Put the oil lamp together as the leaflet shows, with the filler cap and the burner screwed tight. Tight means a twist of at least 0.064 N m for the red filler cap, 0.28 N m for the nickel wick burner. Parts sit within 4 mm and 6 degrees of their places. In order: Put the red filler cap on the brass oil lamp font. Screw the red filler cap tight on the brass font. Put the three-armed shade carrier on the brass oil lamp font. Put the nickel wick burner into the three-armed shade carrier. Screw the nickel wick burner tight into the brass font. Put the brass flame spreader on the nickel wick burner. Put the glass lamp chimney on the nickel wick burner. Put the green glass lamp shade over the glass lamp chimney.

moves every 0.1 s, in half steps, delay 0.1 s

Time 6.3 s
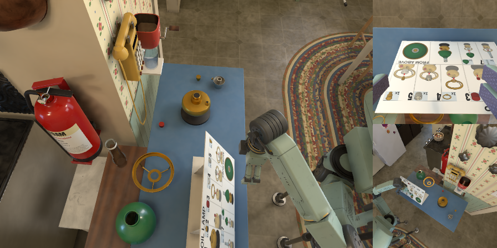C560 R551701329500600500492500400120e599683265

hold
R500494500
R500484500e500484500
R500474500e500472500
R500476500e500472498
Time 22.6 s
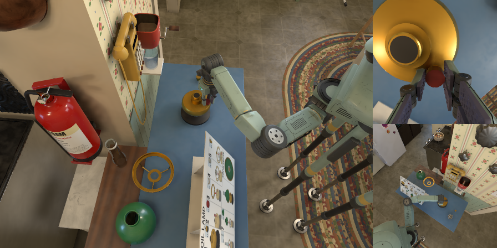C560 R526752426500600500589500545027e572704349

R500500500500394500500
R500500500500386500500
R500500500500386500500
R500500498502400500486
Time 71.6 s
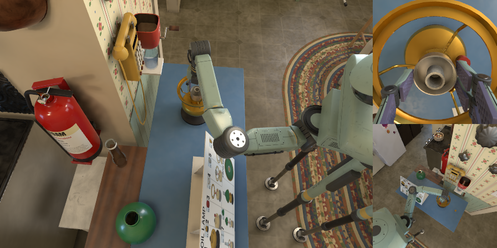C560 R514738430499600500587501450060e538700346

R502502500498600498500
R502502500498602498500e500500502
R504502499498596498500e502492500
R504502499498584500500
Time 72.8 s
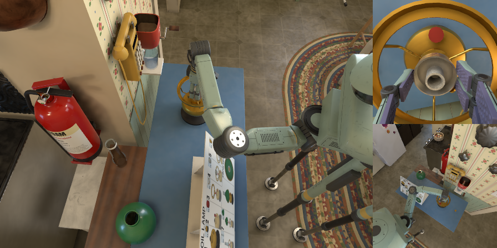C560 R514738430500600500468500405060e539699346

hold
R500500498
R500500498500500500500
hold
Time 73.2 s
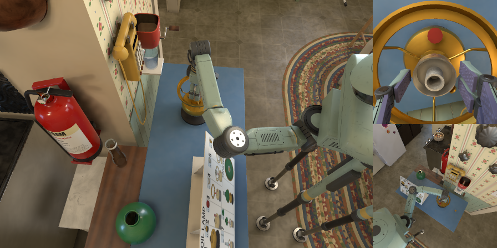C560 R514739430500600500467500406072e539699346

R500500500
R500488502
R500468500
R500452500500500500470
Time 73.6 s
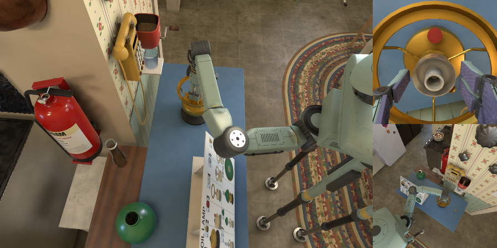C560 R514737430500600500467500406072e539697346

R500448502500498500500
R503458519500496500500
R507472544500494500500
R511484569500492500500
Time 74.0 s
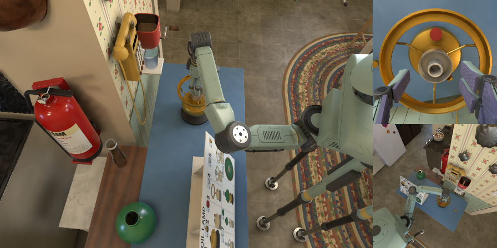C560 R515727433500600500469500405072e539693352

R513486589500490500500
R513490600500490502500
R512494606500490502500
R507510603502490502500
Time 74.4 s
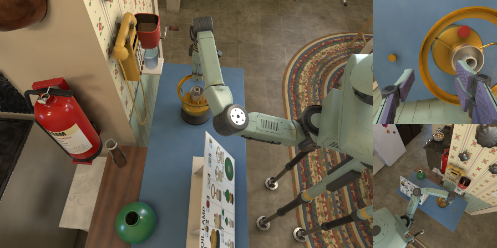C560 R517725451500600499475499403051e539690371

R504536596502488500500
R500560583502488500500
R500576571502492502500
R502588561502494502500
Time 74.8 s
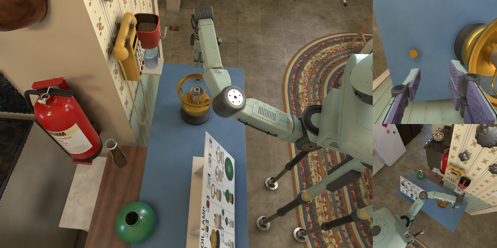C560 R518733470500600499483499401042e539695387

R503596555502494500500
R500594545502492500500
R502590537502492500500
R502574527
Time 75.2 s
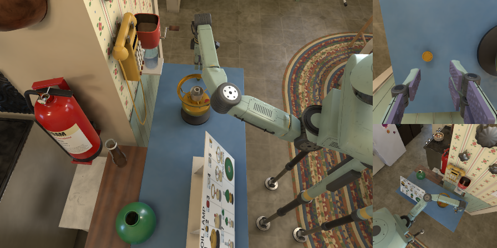C560 R519752481500600499488499401042e538704395

R501556516502496500500
R499536506500496502500
R500516502
hold
